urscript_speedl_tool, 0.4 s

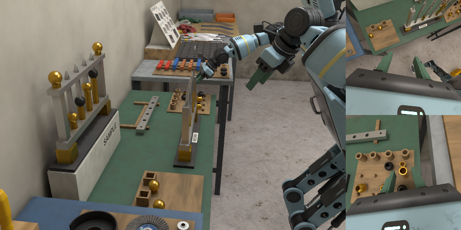R 121 638 1731, -68 73 -2, -4 -1 100, 42. L 240 323 880, -37 86 34, 68 0 73, 56. Base. Camera 718, 0 44 90, 100 0 0

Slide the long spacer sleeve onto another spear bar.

speedl(in_tool([-0.010, 0.000, 0.050, 0.00, 0.00, 0.00]), a=5) # right
rq_move(158) # right
speedl(in_tool([0.000, 0.000, 0.000, 0.00, 0.00, 0.00]), a=5) # left
rq_move(125) # left
set_base([0.000, 0.000, 0.000])
